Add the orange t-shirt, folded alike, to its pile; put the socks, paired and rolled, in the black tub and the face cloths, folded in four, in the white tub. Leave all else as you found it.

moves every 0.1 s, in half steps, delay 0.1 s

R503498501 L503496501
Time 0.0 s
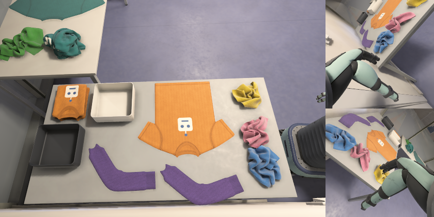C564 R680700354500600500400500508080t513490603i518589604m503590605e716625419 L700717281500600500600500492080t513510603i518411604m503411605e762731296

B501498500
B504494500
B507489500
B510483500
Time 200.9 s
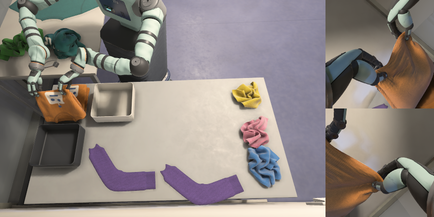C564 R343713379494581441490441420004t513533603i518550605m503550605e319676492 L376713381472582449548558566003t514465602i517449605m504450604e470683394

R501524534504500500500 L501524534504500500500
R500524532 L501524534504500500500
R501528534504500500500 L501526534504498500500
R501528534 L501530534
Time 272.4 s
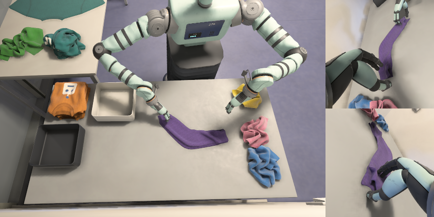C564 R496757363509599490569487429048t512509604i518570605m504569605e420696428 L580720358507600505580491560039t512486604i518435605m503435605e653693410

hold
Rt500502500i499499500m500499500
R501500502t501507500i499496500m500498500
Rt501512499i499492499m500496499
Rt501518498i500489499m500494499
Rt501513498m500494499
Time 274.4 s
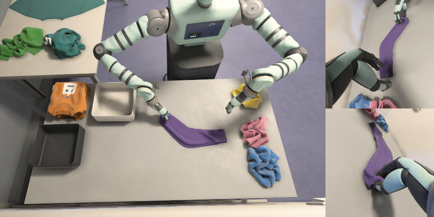C564 R496758363509599490569487429002t514537601i518549604m504553604e420697428 L580720358507600505580491560039t512486604i518435605m503435605e653693410

Rm500497500
R501498502
Rt500506498
Rt500507498i499493498m500497499
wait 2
Rt501508497i500492497m500497499
hold
R500498500
hold
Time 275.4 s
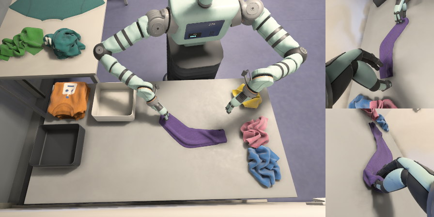C564 R496758363509599490569487429000t514537602i518549604m504550604e420697428 L580720358507600505580491560039t512486604i518435605m503435605e653693410

R503498501
hold
R501498502
hold
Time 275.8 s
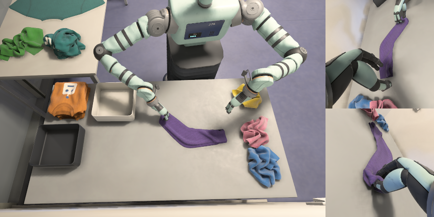C564 R496758363509599490569487429000t514537602i518549604m504550604e421698428 L580720358507600505580491560039t512486604i518435605m503435605e653693410

R501494502505502504500
R503490501511502512500
R505484497518500520500
R507482496521500520500
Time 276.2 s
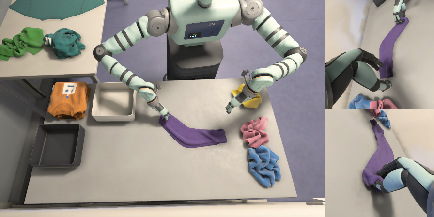C564 R496756363501600499569498428000t514537602i518549604m504550604e422696423 L580720358507600505580491560039t512486604i518435605m503435605e653693410

R507482496521500520500
R507484496521500520500
R507484496522500522500
R507486496522500522500
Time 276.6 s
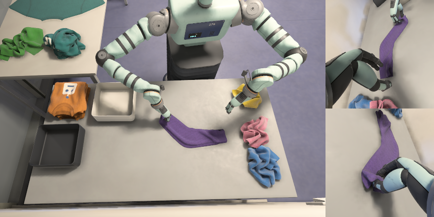C564 R497754362485598515567521429000t514537602i518549604m504550604e428694413 L580720358507600505580491560039t512486604i518435605m503435605e653693410

R507488496523500519500
R509488495524500521500
R509488492522500522500
R511488491522500522500
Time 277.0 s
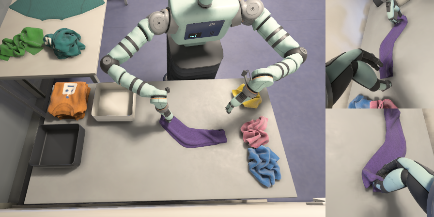C564 R498752361472591530563541434000t514537602i518548604m504550604e433693405 L580720358507600505580491560039t512486604i518435605m503435605e653693410

R511488491522500522500
R511490491522500522500
R513492490522500522500
R513496490522500522500
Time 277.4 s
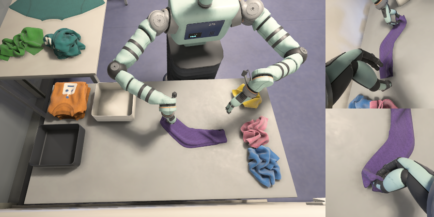C564 R500750359456577546553564444000t514537602i518548604m504550604e447690393 L580720358507600505580491560039t512486604i518435605m503435605e654693410

R512498489522500522500
R512498489522498522500
R515500489522498522500
R515504489521500520500
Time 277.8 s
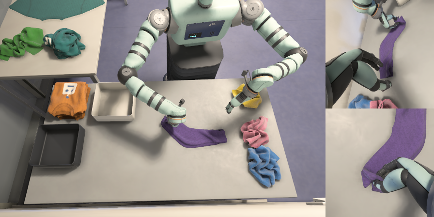C564 R503749356444559558542580458000t514537602i518548604m504550604e460689385 L580720358507600505580491560039t512486604i518435605m503435605e654693410

R514506488519500521500
R515508487519500521500
R513504490516500516500
R505500497
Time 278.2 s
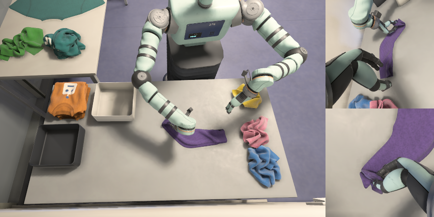C564 R505751353437541566529591470000t514537602i518548604m504550604e476690380 L580720358507600505580491560039t512486604i518435605m503435605e654693410

hold
hold
hold
hold
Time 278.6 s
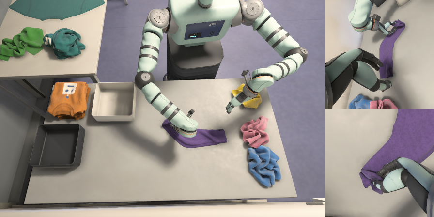C564 R505751353437541566528591471000t514537602i518548604m504550604e476690380 L580720358507600505580491560039t512486604i518435605m503435605e654693411

R505500497496500498500
R511502491495500496500
R513502490494500494500
R511502491493500492500
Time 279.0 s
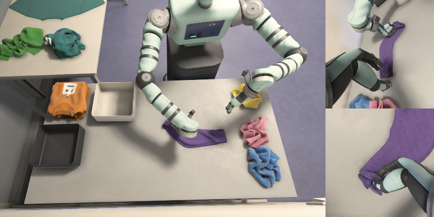C564 R508752351438544565531590468000t514537602i518548604m504550604e477691380 L580720358507600505580491560039t512486604i518435605m503435605e654693410

R510504490492500493500
R510504490492500493500
R511502491494500494500
R511502491494500494500
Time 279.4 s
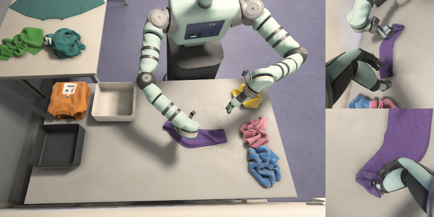C564 R510754349441551563535586464000t514537602i518548604m504549604e478692380 L580720358507600505580491560039t512486604i518435605m503435605e654693410

hold
R502498499497500499500m500498500
hold
Rt500508497
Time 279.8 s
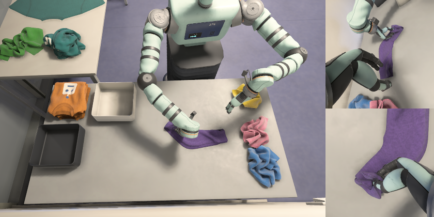C564 R511754347441553561536585462000t514537602i518548604m504549604e479693380 L580720358507600505580492560039t512486604i518435605m503435605e654693410

Ri499491497m500498499
hold
R498496504t500509496
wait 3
R501496502499500498500i499492497
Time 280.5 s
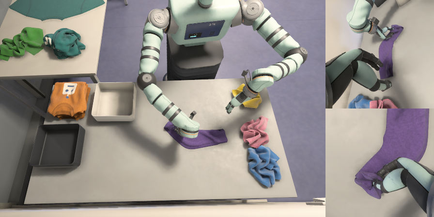C564 R511754347441553561536585462000t514537602i518548604m504548604e478693380 L580720358507600505580492560039t512486604i518435605m503435605e654693410

R503494501497500495500t500508497
R503494498495500496500t500504499i499495499m500499500
R505494497495500496500t499496501i500501500m500502501
R507494496495500496500t499488502i500506501m500506501
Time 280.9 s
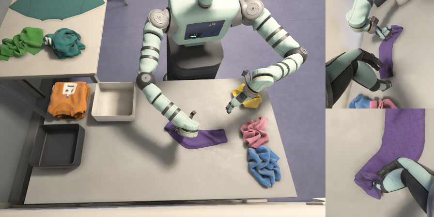C564 R512754347443556560539583459000t513536603i517548605m504549604e477692380 L580720358507600505580491560039t512486604i518435605m503435605e654693410

R508494493494500494500t499490502i500504501m500503501
R511494491491500492500t500489501i500507500m500506500
R512494489490500490500t500496500i500502500m500502500
R510492490489500488500t500495500i500504500m500504500
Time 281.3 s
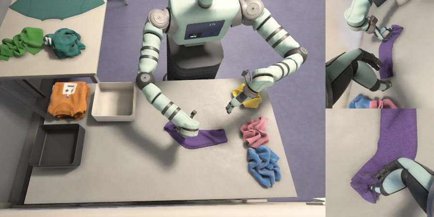C564 R514753344446562557543578455016t513525604i517554605m503554605e477692381 L580720358507600505580492560039t512486604i518435605m503435605e654693410

R509492492486500487500t500498500i500502500
R505488497481500483500t500495500i500504500m500504500
R499482503479500480500t500497500i500502500
R494476506479500480500t500495500i500505500m500505500
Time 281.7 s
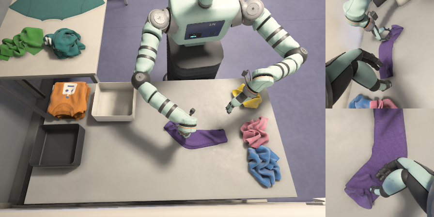C564 R516752342455576547552565445024t513521604i517558605m503558605e468692383 L580720358507600505580492560039t512486604i518435605m503435605e654693410

R492472507479500480500t500498500i500502500m500502500
R493472508479500480500t500495500i500505500m500505500
R493472508481500479500t500497500i500502500m500502500
R493476508481500479500t500495500i500505500m500505500
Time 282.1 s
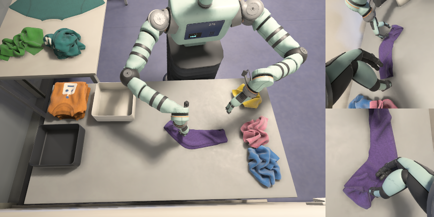C564 R515746343468589533561546436033t513517604i518562605m503562605e456692387 L580720358507600505580492560039t512486604i518435605m503435605e654693411

R492482509479500480500t500498500i500502500m500502500
R491486512478500478500t500495500i500506500m500505500
R489490513478500478500t500498500i500502500m500502500
R484492516478500478500t500493500i500506500m500506500
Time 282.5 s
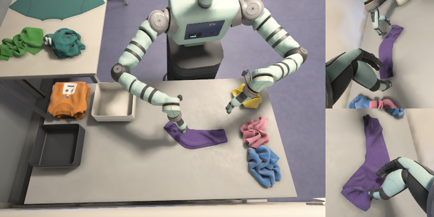C564 R514744345483597518567525430041t512513604i518566605m503566605e445693395 L580720358507600505580492560039t512486604i518435605m503435605e654693410

R481492520478500478500t500498500i500502500m500502500e450522549
R480494525478500478500t500493500i500507500m500507500e448520555
R476496527478500478500t500498500i500502500m500502500
R475496528477500476500t500493500i500507500m500507500
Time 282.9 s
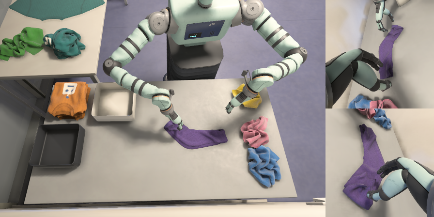C564 R510743349500600500569501428051t512508604i518572605m503572605e433696407 L580720358507600505580491560039t512486604i518435605m503435605e654693410

R476498527478500478500
R485498518487500489500
R495498507496500498500
hold
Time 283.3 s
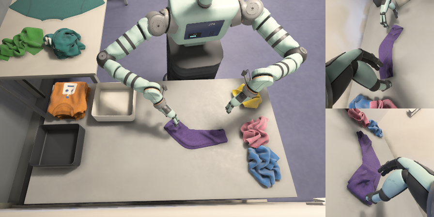C564 R506743352509599490569486429060t512503604i518576605m503576605e427697416 L580720358507600505580491560039t512486604i518435605m503435605e654693410

hold
hold
hold
R495508503495500496500t501503500m500499500
R490518503493500492500t501507500i500497500m500498500
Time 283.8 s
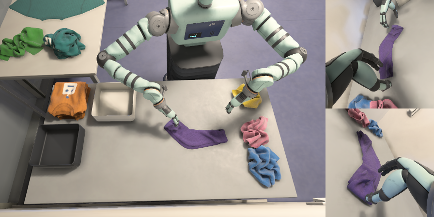C564 R506743352510599490569486429061t512503604i518576605m503576605e426697417 L580720358507600505580491560039t512486604i518435605m503435605e653693410

R490522503492498491500t500503500i500496500m500496500
R490522503491498492500t500505500m500498500
R493520504491498492500t500501500i500499500m500498500
R497518502492498493500t500502500i500499500
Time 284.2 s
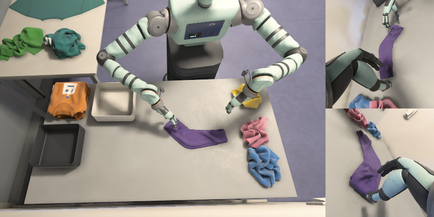C564 R504749352516597483568477431052t513508604i518573605m503573605e424701422 L580720358507600505580491560039t512486604i518435605m503435605e653693410

R498518501495500496500t500508500i500495500m500497500
R499518503t500501500i500499500m500499500
R502518503501500502500t500505500i500497500m500498500
R501516502t500496500i500500499m500498500
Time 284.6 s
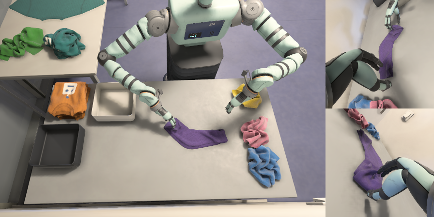C564 R504753352519596481568473432046t513512604i518570605m503572605e425704423 L580720358507600505580491560039t512486604i518435605m503435605e653693410

R501512502i500499500
R501508502t500499500i500498500m500498500
R501502502499500498500t500503500m500499500
R501500502496500498500t500509500i500495500m500498500
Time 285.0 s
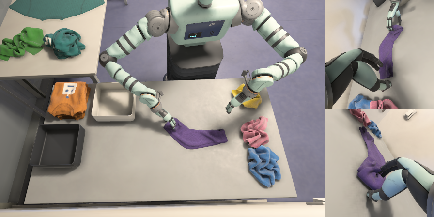C564 R504756352519596481568473432046t513510604i518569605m503570605e425706423 L580720358507600505580491560039t512486604i518435605m503435605e653693410

R503500501495500496500t501514498i500492499m500497499 L501498502
R503500501494500494500t501513498i500492499m500496499
R503498501494500494500t501514497i500490499m500493499
R503496501494500494500t500511498i500491499m500493500
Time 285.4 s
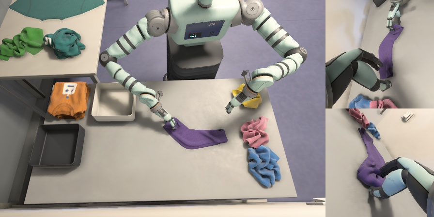C564 R504757352522595478567469433028t514523603i518561605m503566604e425707425 L580721358507600505580491560039t512486604i518435605m503435605e654693410

R503498498494500494500t500509498i500493499m500494500
R503498498494500494500t500507499i500494499m500494500
R504498500495500496500t500506499i500495499m500495500
R506498499495500496500t500503500
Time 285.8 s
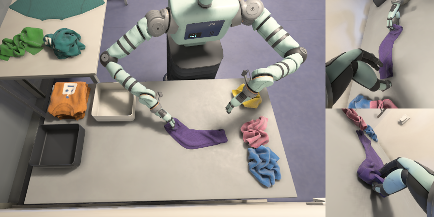C564 R505757351526593474566463434010t514533601i518553604m503558604e426709426 L580720358507600505580491560039t512486604i518435605m503435605e654693410

Rt500500501i500498500
Rt500497501i500499500
Rt500497501i500500501
Rt500496501
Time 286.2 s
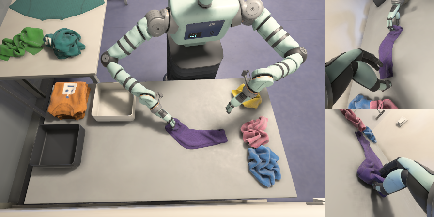C564 R506757350528592473565461435010t513531602i518552604m503556604e426710426 L580720358507600505580491560039t512486604i518435605m503435605e654693410

Ri500501501
Rt500497501
Ri500501500m500500501
R503496501t500498501i500501500
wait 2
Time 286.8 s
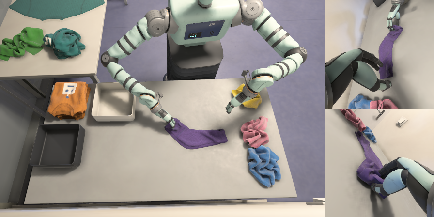C564 R506757350528592473565461435014t513528604i518554605m503556605e426710426 L580720358507600505580491560039t512486604i518435605m503435605e654693410

hold
R503494501508500509500t500499500
R504490500518500520500t500498500i500501500
R506488499522500522500t500496500i500502500m500501500
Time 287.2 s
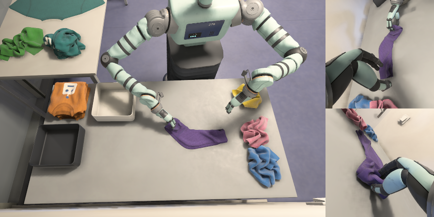C564 R506756350523594477567467433016t513526604i518554605m503556605e426709425 L580720358507600505580491560039t512486604i518435605m503435605e654693410

R505488497522500522500m500501500
R505488497523500524500m499500500
R505490497523500524500t499500500m500499500
R505490497523500524500t500501500
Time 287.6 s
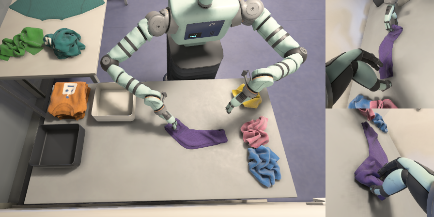C564 R506755350504600496570494429020t513523604i518556605m503556605e430702413 L580720358507600505580491560039t512486604i518435605m503435605e654693410

R507490496523500524500t500506499i500497499m501498499
R507490496523500524500t501512497i500493498m500497499
R507490496523500524500t501515495i500490497m500495498
R509490495525500523500t501512496
